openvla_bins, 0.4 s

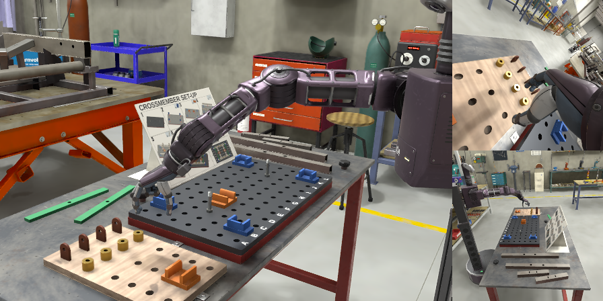R -169 137 1119, -3 95 31, -99 -8 15, 59, tips 12 3 105, 20 74 106, 5 75 105, -8 34 55, -18 33 50. Base. Camera 588, 3 -95 -31

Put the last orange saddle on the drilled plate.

166 154 72 127 176 144 187 128 128 128 128 128 128 128 128 128 128 128 128 128 128 128 128 128 128
